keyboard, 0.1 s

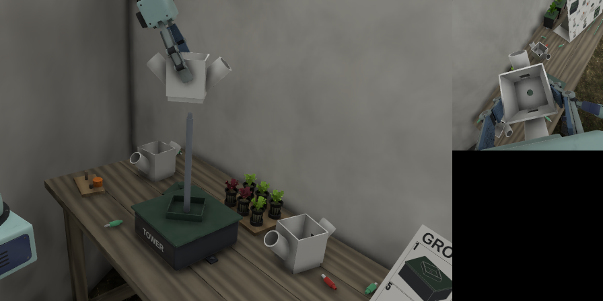R -76 218 973, 47 88 -2, -6 1 -100, 89. Base. Camera 653, 3 40 92, 100 -7 0

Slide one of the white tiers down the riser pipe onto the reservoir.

> d3 f2 s17 x8
